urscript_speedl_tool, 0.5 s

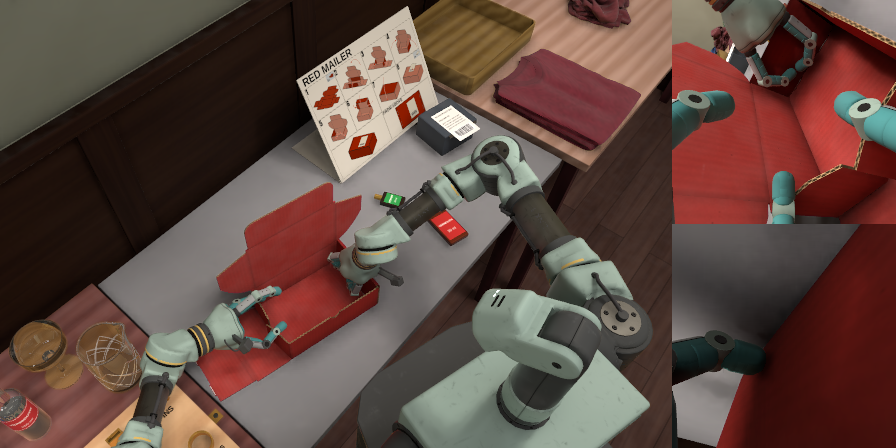R 28 1167 711, -20 94 28, -82 -1 -57, 13, tips 0 -21 130, 6 6 131, -12 6 130. L -138 1076 580, 77 26 58, 41 50 -76, 75, tips 0 46 146, 39 -23 147, -39 -23 147. Base. Camera 1185, 0 81 59, 100 0 0

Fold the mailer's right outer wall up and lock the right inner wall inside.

speedl(in_tool([-0.005, 0.000, -0.004, 0.00, -0.10, 0.00]), a=5) # right
rq_move(237) # right
set_thumb([0.000, 0.006, 0.000]) # right
set_index([-0.001, -0.003, -0.003]) # right
set_middle([0.000, 0.000, 0.000]) # right
speedl(in_tool([0.000, 0.000, 0.000, 0.00, 0.00, 0.00]), a=5) # left
rq_move(98) # left
set_thumb([0.000, -0.002, 0.000]) # left
set_index([0.000, 0.000, 0.000]) # left
set_middle([-0.002, 0.002, 0.001]) # left
set_base([0.000, 0.000, 0.000])
